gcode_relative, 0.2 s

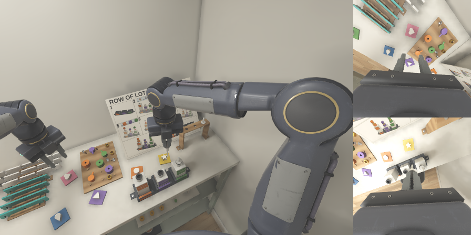R 421 -42 215, 0 -1 -100, 0 -100 1, 6. L 441 351 182, 0 0 -100, 78 -62 0, 35. Base. Camera 54 -13 697, 71 -13 -69, -17 -98 0

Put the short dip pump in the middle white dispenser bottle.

T1 G91 G1 X-26.3 Y21.2 Z-15.6 A0.0 B0.0 C0.0 S0.0
T2 G91 G1 X0.0 Y0.3 Z-0.1
